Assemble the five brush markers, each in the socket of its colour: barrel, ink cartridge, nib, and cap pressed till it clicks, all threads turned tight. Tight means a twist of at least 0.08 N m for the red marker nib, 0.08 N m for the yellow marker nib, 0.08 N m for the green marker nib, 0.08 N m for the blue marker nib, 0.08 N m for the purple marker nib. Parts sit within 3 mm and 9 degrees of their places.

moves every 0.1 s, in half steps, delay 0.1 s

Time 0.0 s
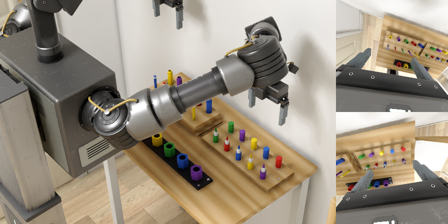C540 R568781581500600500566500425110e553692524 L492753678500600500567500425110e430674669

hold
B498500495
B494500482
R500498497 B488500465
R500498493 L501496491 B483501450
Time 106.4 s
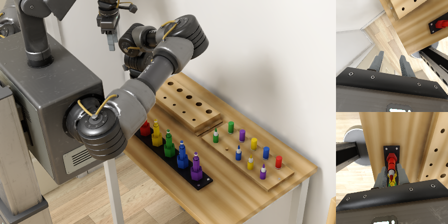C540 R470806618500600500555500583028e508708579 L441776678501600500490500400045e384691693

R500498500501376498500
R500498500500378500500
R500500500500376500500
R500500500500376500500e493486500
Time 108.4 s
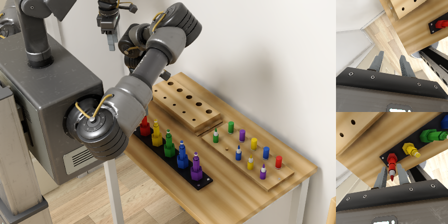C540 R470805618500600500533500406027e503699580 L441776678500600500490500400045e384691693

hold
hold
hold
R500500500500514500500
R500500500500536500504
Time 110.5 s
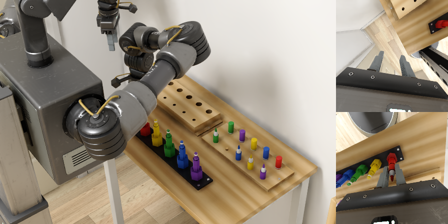C540 R470806618500600500461500592018e510713579 L441776678501600500490500400045e384691693

R500502500500622500500e500502500
R500502500500626500500
R500502500500626500500e500500500
R500502500500626500500
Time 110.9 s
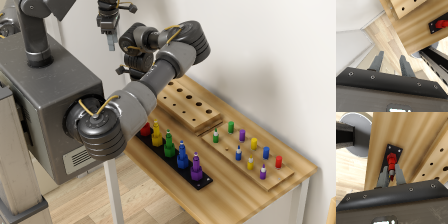C540 R470806618500600500545500589018e510713579 L441776678500600500490500400045e384691693

R500502500500624500500e497494501
R502502501500624500500e500498500
R503502499500612500500
R501502498500588500500
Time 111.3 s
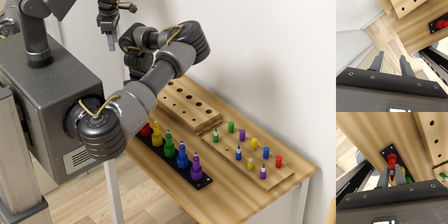C540 R470806618500600500598500522018e510713579 L441776678501600500490500400045e384691693

R501502498500556500510
R500502500500526500500
hold
hold
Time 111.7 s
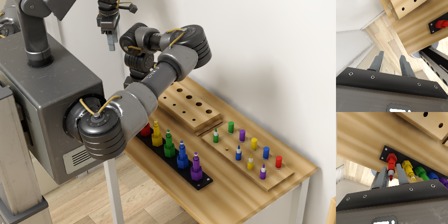C540 R470806618500600500597500478028e511716579 L441776678500600500490500400045e384691693

hold
hold
R501498498500476500500
R501498498500446500500e495484501
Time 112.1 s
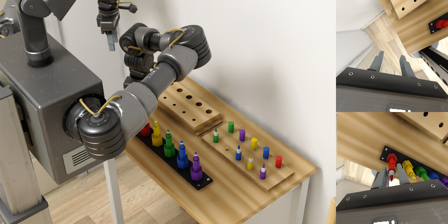C540 R470806618500600500598500479028e511716579 L441776678500600500490500400045e384691693

R500500500501414498500
R500500500501392498500
R500500500500382500500e490470501
R500500500500378500500
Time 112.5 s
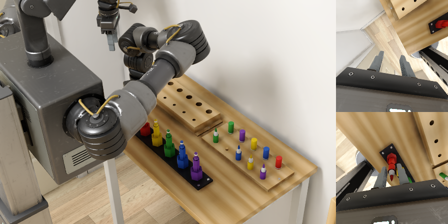C540 R470806618500600500591500542028e510712579 L441776678501600500490500400045e384691693

R500500500500376500500
R500498500500376500500e485468502
R501498498500378500500
R501500498500376500500
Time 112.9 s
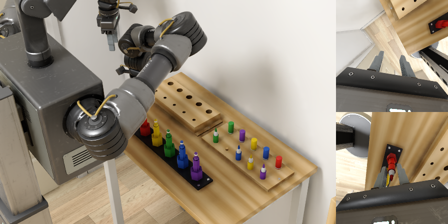C540 R470806618500600500526500597028e507706580 L441776678500600500490500400045e384691693

R500500500500376500500e482470503
R500500500500376500500e493484500
R500498500500376500500
R501500498502378501500e500502500
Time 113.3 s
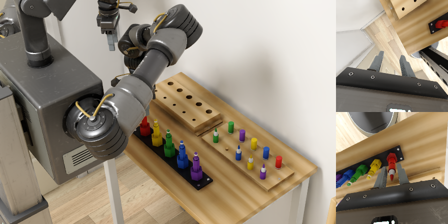C540 R470806618500600500442500581028e504701580 L441776678501600500490500400045e384691693

R500500500502376501500
R500500500502376501500e503504499
R500498500500376500500e500500500
R500500500500378500500e505506499
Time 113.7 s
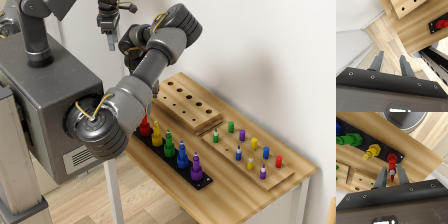C540 R470806618500600500400500507028e504700580 L441776678500600500490500400045e384691693

R500500500500376500500e500500500
R500500500500376500500e503504499
R501500498500376500500
R500500500502382501500e503502499
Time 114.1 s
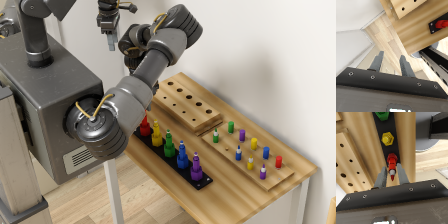C540 R470806618500600500431500428028e504701580 L441776678500600500490500400045e384691693

R500500500502400501500
R500500500500428500483
R501500498500460500500
hold
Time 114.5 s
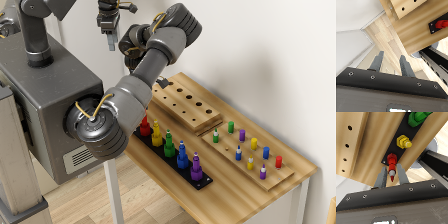C540 R470806618500600500488500401028e503700580 L441776678500600500490500400045e384691693

hold
hold
hold
R498500499500504500500
R498500499500524500504
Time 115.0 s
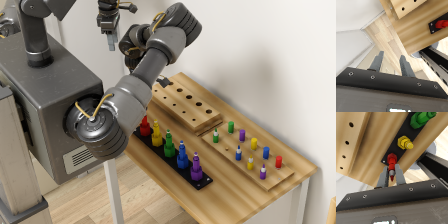C540 R470806618499600500490500400018e503699580 L441776678500600500490500400045e384691693

R500500500500550500500
R500500500500584500500
R500500500500608500500
R500500500500620500500
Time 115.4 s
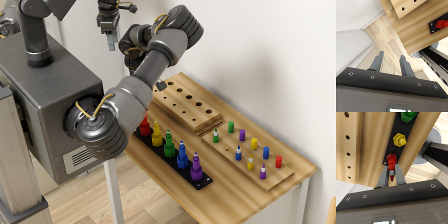C540 R470806618500600500457500410018e505702580 L441776678501600500490500400045e384691693

R500500500500622500500
R500500500500624500500
R500500500500624500500
R502500501500622500500
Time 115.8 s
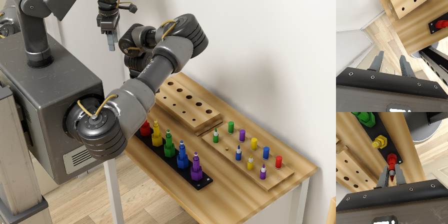C540 R470806618500600500403500474018e508708579 L441776678501600500490500400045e384691693

R502502501500624500500
R502502501500624500500e499510502
R500502500498626499500e496498502
R500500500498624499500e496498502
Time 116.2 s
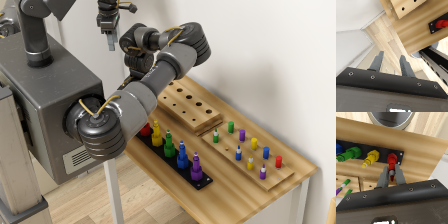C540 R470806618499600500418499557018e511714579 L441776678501600500490500400045e384691693

R500500500500624500500e500500500
R501500498500622500500e500502500
R501500498500622500500e497496501
R500500500500624500500
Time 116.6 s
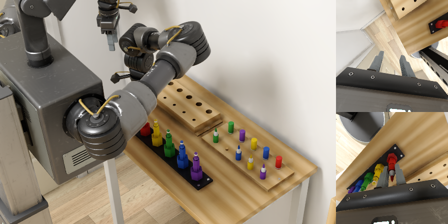C540 R470806618500600500492500600018e510713579 L441776678501600500490500400045e384691693

R500500500498624499500e496498502
R502502501498624499500e496498502
R502502501500622500500e497496501
R501500498501624498500e500502500
